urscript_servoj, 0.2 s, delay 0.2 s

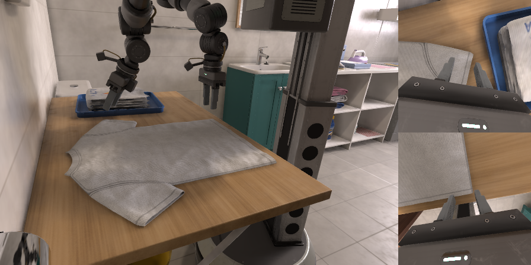R joints 82 -18 -119 112 -68 -17 -163, 267 41 72, 0 0 -100, 37 -93 0, 46. L joints 84 11 -121 87 -45 -30 -28, 606 87 74, 46 -9 -88, -18 -98 0, 46. Torso joints 826. Base. Camera 393 931 318, -10 -92 -37, -100 8 5
servoj([1.4261, -0.3155, -2.0728, 1.9500, -1.1873, -0.2918, -2.8481]) # right
rq_move(149) # right
servoj([1.4737, 0.1960, -2.1094, 1.5257, -0.7888, -0.5152, -0.4808]) # left
rq_move(148) # left
set_torso([0.826])
set_base([0.000, 0.000, 0.0000])

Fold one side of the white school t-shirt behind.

servoj([1.4252, -0.2751, -2.0793, 1.9927, -1.1882, -0.3143, -2.7892]) # right
servoj([1.4620, 0.1193, -2.0952, 1.4490, -0.7865, -0.4782, -0.5250]) # left
set_base([0.000, 0.000, 0.0645])
